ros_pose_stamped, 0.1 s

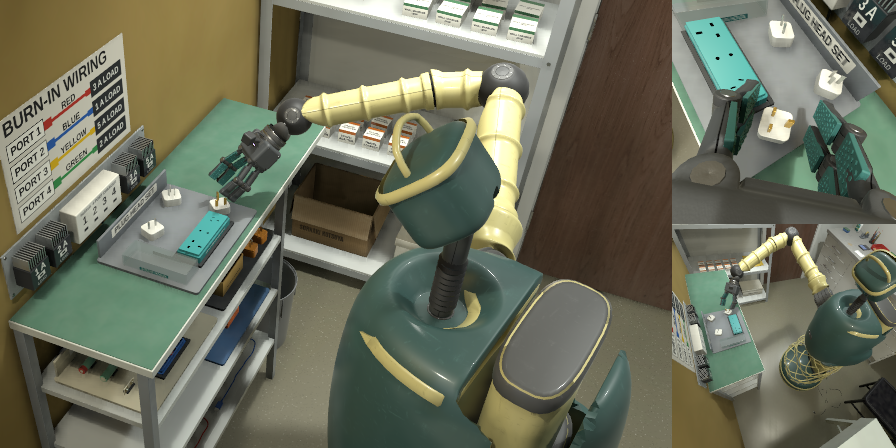R 741 -290 85, 36 65 -67, 88 -47 1, 58. Base. Camera -232 854 1203, 39 -67 -63, -82 -56 9
pose: {position: {x: 0.7407, y: -0.2901, z: 0.0845}, orientation: {x: -0.783, y: -0.470, z: -0.353, w: 0.205}}
gripper: {position: 0.0585}
base: {forward: 0.0000, left: 0.0000, turn_left: 0.000}

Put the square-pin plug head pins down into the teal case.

pose: {position: {x: 0.7416, y: -0.2896, z: 0.0771}, orientation: {x: -0.783, y: -0.470, z: -0.353, w: 0.205}}
